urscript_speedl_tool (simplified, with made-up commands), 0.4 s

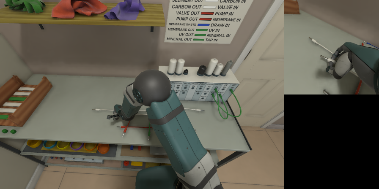R -187 737 465, -40 91 -6, -15 0 99, 0, tips 18 36 105, 19 58 107, 6 45 63. Base. Head 2 48. Camera 1559, 0 74 67, 100 0 0

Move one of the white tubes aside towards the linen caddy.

speedl(in_tool([0.222, -0.008, 0.097, 0.17, 0.01, -0.28]), a=5)
rq_move(255)
set_thumb([0.000, 0.000, 0.000])
set_index([0.000, 0.000, 0.000])
set_middle([0.000, 0.000, 0.000])
set_base([0.000, 0.000, 0.000])
set_head([0.00, 0.00])
